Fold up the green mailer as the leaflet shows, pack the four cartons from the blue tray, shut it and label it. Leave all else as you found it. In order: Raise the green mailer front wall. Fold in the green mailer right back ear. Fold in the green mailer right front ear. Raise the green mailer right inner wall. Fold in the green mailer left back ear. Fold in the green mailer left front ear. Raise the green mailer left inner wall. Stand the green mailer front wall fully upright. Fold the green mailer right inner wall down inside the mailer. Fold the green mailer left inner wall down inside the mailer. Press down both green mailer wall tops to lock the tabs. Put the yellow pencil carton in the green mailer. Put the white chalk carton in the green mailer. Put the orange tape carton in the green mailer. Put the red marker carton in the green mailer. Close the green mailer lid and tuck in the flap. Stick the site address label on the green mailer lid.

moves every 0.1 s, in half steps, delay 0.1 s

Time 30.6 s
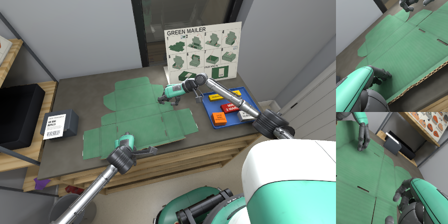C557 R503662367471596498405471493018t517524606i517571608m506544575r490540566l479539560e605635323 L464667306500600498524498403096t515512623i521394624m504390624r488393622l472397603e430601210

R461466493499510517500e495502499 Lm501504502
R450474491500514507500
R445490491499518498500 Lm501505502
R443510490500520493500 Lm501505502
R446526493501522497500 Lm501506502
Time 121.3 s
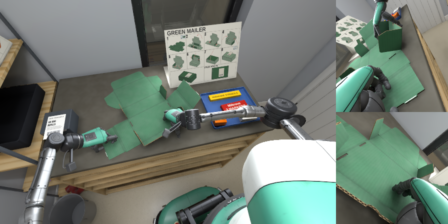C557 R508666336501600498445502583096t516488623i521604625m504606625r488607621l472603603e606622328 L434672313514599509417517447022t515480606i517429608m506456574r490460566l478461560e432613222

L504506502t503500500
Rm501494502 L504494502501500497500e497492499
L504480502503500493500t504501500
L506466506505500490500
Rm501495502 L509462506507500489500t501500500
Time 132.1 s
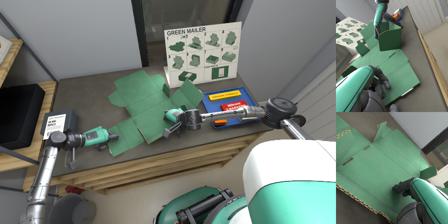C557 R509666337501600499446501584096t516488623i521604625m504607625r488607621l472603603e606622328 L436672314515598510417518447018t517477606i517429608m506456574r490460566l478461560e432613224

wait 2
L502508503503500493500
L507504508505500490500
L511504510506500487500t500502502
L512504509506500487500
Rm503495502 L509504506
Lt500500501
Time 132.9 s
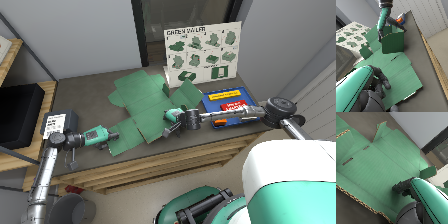C557 R509666337501600499446501584096t516488623i521604625m504607625r488607621l472603603e606622328 L438671316522596514419526448021t517479608i517429608m506456574r490460566l478461560e432614224

hold
Lt500499500
Lt500498500
hold
Lt500497499
hold
Lt501497499
Lt501497499
hold
L504502502502502496500t501497499
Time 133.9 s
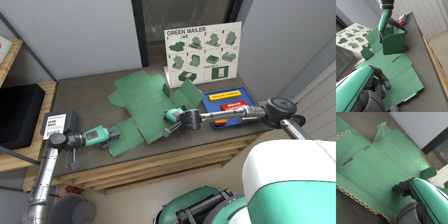C557 R509666337501600499446501584096t516488623i521604625m504606625r488607621l472603603e606622328 L438671316522596514419527448020t517478607i517429608m506456574r490460566l478461560e432614224

L504496502501502495500t501497499
L505486504503500493500
L509476506504500491500t500497500
L511468507507500489500
Rm504497501 L513464511507500489500
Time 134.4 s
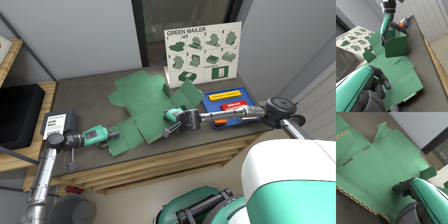C557 R509666337501600499446501584096t516488623i521604625m504606625r488607621l472603603e606622328 L439668316526595516420531449020t517478606i517429608m506456574r490460566l478461560e432614223

L520464514505500490500t500496499
L524466516504500491500
L520478514
hold
L509500506502502499500
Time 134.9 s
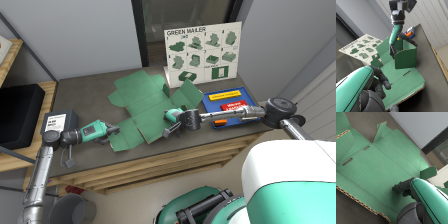C557 R509666337501600499446501584096t516488623i521604625m504606625r488607621l472603603e606622328 L442659319533592520422538450019t517477605i517429608m506456574r490460566l478461560e432613223

Lt501497501
hold
L505504504
hold
Lt500497501
hold
Lt500497502
hold
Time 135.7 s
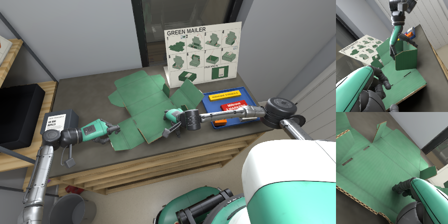C557 R509666337501600499446501584096t516488623i521604625m504606625r488607621l472603603e606622328 L443659319533592521422539451019t517477606i517429608m506456574r490460566l478461560e432613223

hold
Rm504497502
hold
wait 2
L513496511501500495500
L520488514504500491500
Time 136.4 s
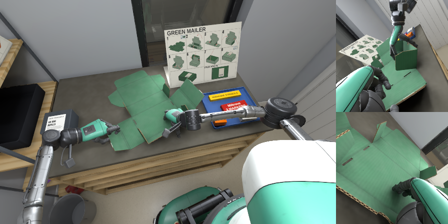C557 R509666337501600499446501584096t516488623i521604625m504607625r488607621l472603603e606622328 L443658319533592521423540450019t517477607i517429608m506456574r490460566l478461560e432613222

L520488514505502490500
L516492511505502490500
Rm503496502 L512498509504500491500t501499500
L507500508505500492500
L503502505504500495500
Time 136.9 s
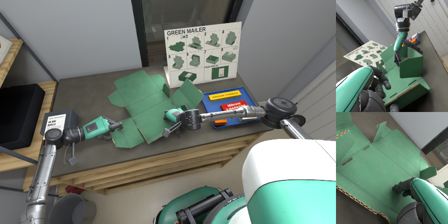C557 R509666337501600499446501584096t516488623i521604625m504606625r488607621l472603603e606622328 L447656321540588525426547453018t517476607i517429608m506456574r490460566l478461560e432614223

hold
Lt500500499
hold
Rm503497501
hold
hold
hold
hold
Lt499500500
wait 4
Rm503498502 Lt500500499
hold
hold
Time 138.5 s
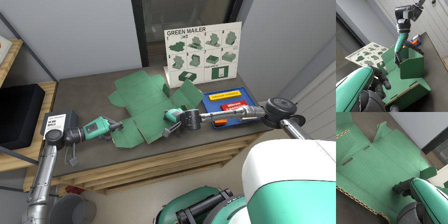C557 R509666337501600499446501584096t516488623i521604625m504606625r488607621l472603603e606622328 L447656322541587526426549453019t517477606i517429608m506456574r490460566l478461560e432615223

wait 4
Lt500500501
Rm502498501
hold
hold
hold
Lt499499500
hold
Rm503498501
hold
Lt500499499
hold
Rm503497502
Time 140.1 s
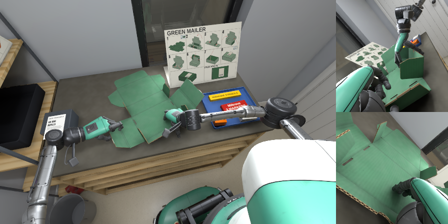C557 R509666337501600499446502584096t516488623i521604625m504607625r488607621l472603603e606622328 L447656322541587526426549453019t517477606i517429608m506456574r490460566l478461560e432615223

hold
Lt500499500
hold
Rm504497502
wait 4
L498498501496500505500i501505500e498488501
L496496500492500510500t501500500
Rm503498501 L496496500495500508500t501500500i501505500
L495502499t499500500i500505500
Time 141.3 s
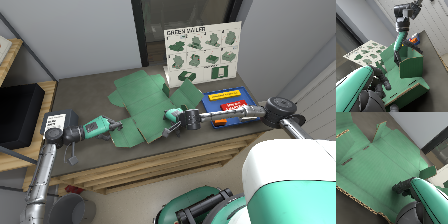C557 R509666337501600499446501584096t516488623i521604625m504606626r488607621l472603603e606622328 L447655321537590523424544452017t517477607i518434608m506456574r490460566l478461560e432613223

L492504498t499500500i500505500
L492504498i501505500
L495504499i501506500
L495504499i500505500
L495504499i500506500
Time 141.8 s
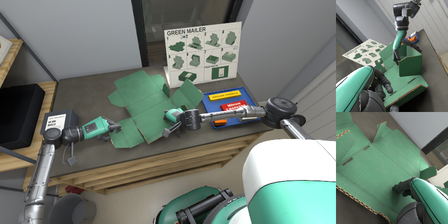C557 R509666337501600499446501584096t516488623i521604625m504606625r488607621l472603603e606622328 L446656321537590523424544452014t516477607i519441608m506456574r490460566l478461560e432613223

L493502497i500506500
L493502497i500503499
L496500500498500501500t501494498i501503497m500500499r500500499l500499499
L509482511494500509500t501487496i502508493m500500497r500500497l501499498
L525462522490500515500t502482493i503513490m500500497l501500497
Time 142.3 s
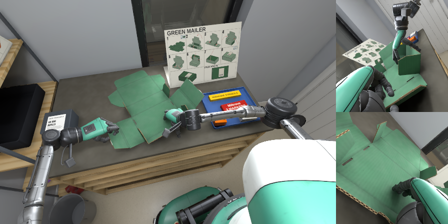C557 R509666337501600499446501584096t516488623i521604625m504606625r488607621l472603603e606622328 L444656320537590523424543451009t517476607i519447607m506456574r490460566l478461559e432613223

L537456527486500523500t502485494i503511492m500500497r500500497l501500497
L540460527484500528500t502485494i503513494m500500497r500500497
L544466530481500530500t502484492i503515491m500500497r500500497l501499498
Rm503498502 L545472531479500531500i504516489m500500497r500500497l500500498
L548478534480500533500t503484489i504516487m500500497l500500498e509468558
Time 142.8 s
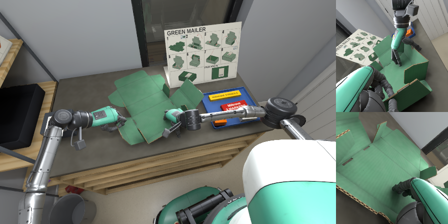C557 R509666337501600499446501584096t516488623i521604625m504607625r488607621l472603603e606622328 L454645326514599508417516447000t517466607i520452607m506456568r490460560l479460555e432606232

L552484536480500533500i504516486m500500497r500499497l500500498
L555492537482500527500
L556500539482500525500m500499497l500499498
L555508537484500524500
L551514535486502520500r500499499l500499499
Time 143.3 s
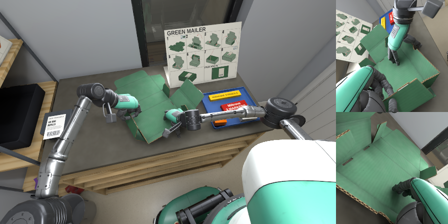C557 R509666337501600499446501584096t516488623i521604625m504607625r488607621l472603603e606623328 L467641334487599491417484446000t517466607i520451607m506456564r490459557l478460552e438599250

Rm503497501 L532514523493502511500
L511512510
Lt502485491r500498499l500499500
hold
hold
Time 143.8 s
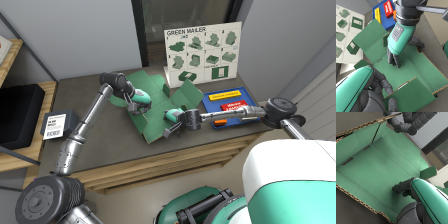C557 R509666337501600499446501584096t516488623i521604625m504607625r488607621l472603603e606623328 L472642338479597487419475447000t517465606i519451607m506455563r490458556l478459551e441598255

L498512501
hold
Li505518484
hold
hold
Rm503496502
hold
hold
hold
hold
hold
Lt502486492i505519483
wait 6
Rm503495501
hold
hold
Rm503495502 Lt501486493i505519482
hold
Lt500491494i505518483
Lt501490499i502512495m500502504r499501501
Lt502507513i498492514m499500527r500506514l502505505
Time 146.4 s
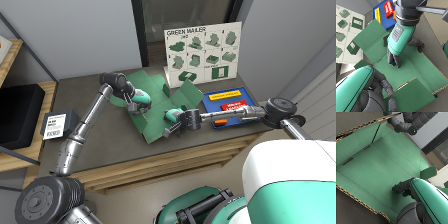C557 R509666337501600499446502584096t516488623i521604625m504607625r488607621l472603603e606623328 L473641338479597488419475447000t517466606i520451607m506455563r490457556l478458551e441598255

Lt499528519i499462520m498475554r499497545l504506527
Lt498542513i500452514m497450554r497457563l500486551
Lt497535503i503459501m499441531r497437548l491447548
Rm503495502 L498504501499500498500t499518498i503479496r499448518l489436522
L498502501t500509497i502490497m500482500l495456499
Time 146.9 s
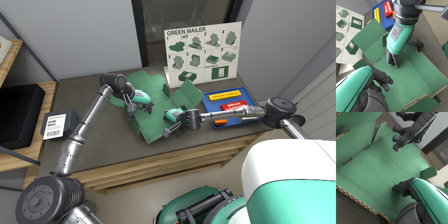C557 R509666337501600499446501584096t516488623i521604625m504606625r488607621l472603603e606623328 L472643338480597487418476448090t515508624i520402627m504404626r487412624l475429610e441599255

Li501493498r500487498l500481494
Lt500504499l501492496
R500514496t499506502i500498501m502495502r500498500l500498501 L497498502t499494502i500501500m500502500r500499499l500497499
R499506498t499511502i500495501m500494501r500495500l500496502 L489470504501500497500t500485503i500508501m500508500r500508499l500504502
R497494499t500509501m500494500r500495500l500496502 L476436510500500493500t500493502i500512501m500512500r500511500l500508504e504474502
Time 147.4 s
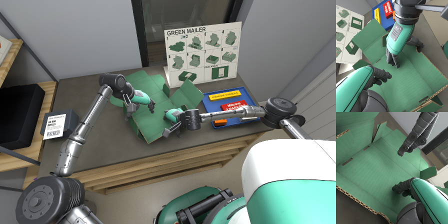C557 R509666337501600499446502584096t515491624i521603625m504606625r488606622l473601604e606622328 L472642338480597487418476448096t515512623i521397625m504396625r488397622l472398603e441598255

R503490498489498493500t501500500i500495500m500495500r500495500l500495502 L445442521502498485500i500512500m500512500r500511500
R511490496485500490500t500496500i500496500m500495500r500495500l500495502 L417472533503496475500i500511500m500512500r500512500l500507503
R514492496485500490500i500496500m500495500r500495500l499495502 L407498535504496472500i500511500m500512500r500511500l500510502
R514494496486500492500i500496500m500495500r500495500l499494501 L408504537505496474500i500512500m500512500r500512500l500511502
R516494495486500492500t500499500m500495500r500495500l499496500 L430504528504498479500i500511500m500512500r500512500l500511500
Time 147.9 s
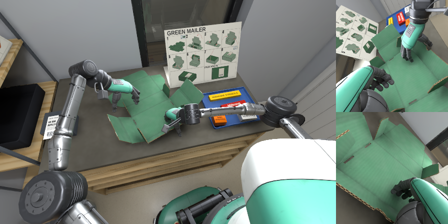C557 R511664336508599489446514583088t515493625i521595626m504597625r488597621l473589609e606621329 L454633345499599490417494445076t515508624i521417626m504416625r488416622l472413609e445598260

R517494494486500492500i500497500m500495500r500495500l500499499 L465504512t500496501i501500500m500501500r500505500
R517494494487500489500i500497500m500495500r500495500 Lt500482502i500504499m500501499r500503500l500505500
R516494492487500489500t500499500i500497500m500495500r500495500l499503498 Lt500495500i500505500m500505500r500504500l500503500
R511496496489500493500i500497500m500495500r500495500l499503498 Lt500495499i500505500m500505500l500504500
Ri500497500m500495500r500495500l499508498 Lt500495498i500503500m500504500
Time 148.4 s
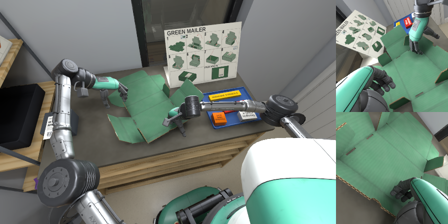C557 R515663334515596477448527581083t515492624i521590626m504590625r488590621l474583611e606620329 L448633348506599491417500445056t515496626i521425625m504423625r488425622l472423609e447598264

R500502504i500497500m500495500r500495500 Lt500491499m500502500
R496502505i500496500m500495500r500495500 Lt500488500
R496502505m500495500r500495500 Lt500486500
R496502505i500496500m500495500r500495500 Lt501487499i500506499m500504499
R497502507i500496500m500495500r500495500 Lt500499500i500500501m500501500
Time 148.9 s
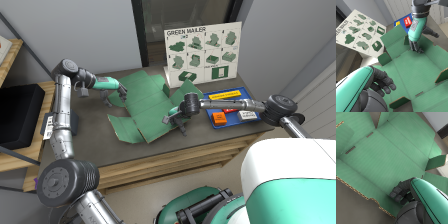C557 R515663335516595475448530580076t515492624i521585626m504582625r488581621l472590609e605620329 L448633348506599491417500445038t515482624i521429625m504428625r488428622l472425609e447598264

R498502504i500496500m500495500r500495500 Lt500498500i500499500m500499500
R498502504i501496500m500495500r500495500
R498502504i501495500m500495500r500495500 Lt500498500i500499500
R498502504i500495500m500495500r500495500
R499500503i500494500m500501500r500495500
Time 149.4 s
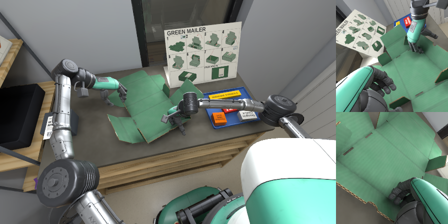C557 R514664336516595475448530580069t515492624i521577626m504574625r488573621l472591609e604620329 L448633348506599491417500445035t515478624i521429625m504428625r488428622l472425609e447598264

Ri500494500m500502500r499495500
Ri500494500r499495500
Ri500494500r500495500
Ri500493500r500495500
Ri500493500r500495500
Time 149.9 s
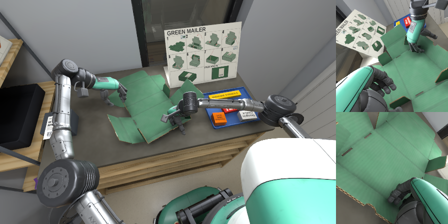C557 R514664336516595475448530580066t515492624i521570626m504575625r487566622l472590609e604620329 L448633348506599491417500445035t515478624i521428626m504428625r488428622l472425609e447598264

R501498497i500493500r500495500 L502498499
Ri500493499r500495500 L503498498
Ri500493499r500495500
Ri500493500r500495500
Ri500495500r500495500
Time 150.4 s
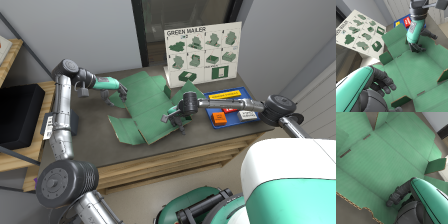C557 R514663336516595475448530580060t515492624i521558625m504575625r487557622l472590609e604620329 L448633348506599491417500445035t515478624i521428626m504428625r488428622l472425609e447598263

R501500497t500505501i500498499m500499500r500502500
R494500487t500509502i499497498m500498499r500506500e494494501
R489502474m500497499r500505500 L500502500
R485502467t500505501i500496499 L500522500
R485504467i500495498m500499500 L500548500
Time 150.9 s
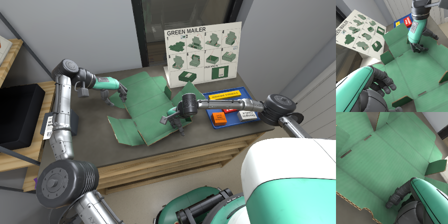C557 R513663333516596475448530580053t515496625i521557625m504573625r488560622l472591609e602619329 L448634348506599491417500445035t515478624i521428626m504428625r488428622l472425609e447598263

R489504478 L500562500500498500500
R493506492 L501560502
Ri500497499 L501538502
R500504500
hold
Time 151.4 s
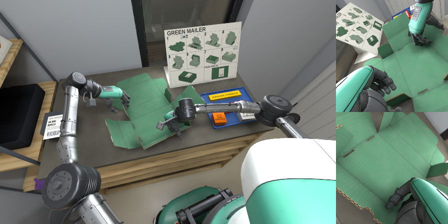C557 R511664329516596475448530580053t515495625i521555624m504572625r488560622l472591609e601620329 L448647348506599491417500444035t515478624i521428626m504428625r488428622l472425609e446604263

hold
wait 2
R498500501
R498498501
R498494501i500499500
R498494501t500504501i500499500
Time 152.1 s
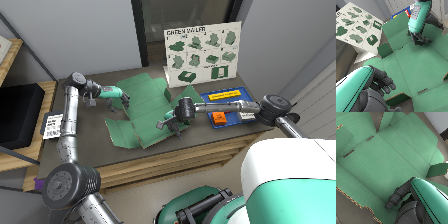C557 R511663329516595475448530580052t515496625i521554624m504572625r488560622l472591609e600620329 L448647348506599491417500444035t515478624i521428626m504428625r488428622l472425609e446604262

R500494500t499504501i500498500m500499500
R500492500t500505501i500497499
Rt501506501i500496499
R500494500t501504500
Rt500503500
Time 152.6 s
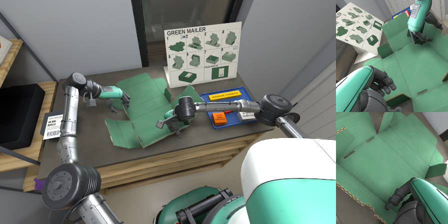C557 R510662330516595475448530580043t515503626i521552624m504571625r488560622l472591609e600619329 L448647348506599491417500444035t515478624i521428626m504428625r488428622l472425609e446604262

R500496500m500499500r500499500
hold
Rt500498499
R502498499t500500499
Rt500502500i500499500m500499500r500499500
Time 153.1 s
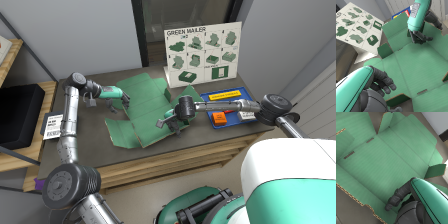C557 R510661330516595475448530580042t515504626i521551624m504570625r488559622l472591609e600619329 L448647348506599491417500444035t515478624i521428626m504428625r488428622l472425609e446604262

Rt500504500i500497499m500498500r500498500
R500500500t500497499i500500502m500497501r500495500l500495500
Rm500497501r500495500
Rt500498499i500503501m500496501r500495500l500495500
Rt500502500m500495500l500495500
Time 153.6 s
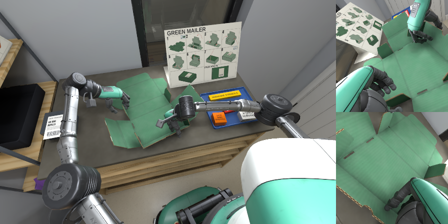C557 R511661330516595475448530580041t515503625i521550626m504566626r488553622l472585609e600619329 L448647348506599491417500444035t515478624i521428626m504428625r488428622l472425609e446604262

Rt500504500i500503500m500494500r500498500l500494500
Rt500505499i500504500m500494499l500495500
Rt500505500m500494500l500495500
R502500499504500502500t500501500m500495500l500494500
R501504497514502508500i501504500m500495500l500495500
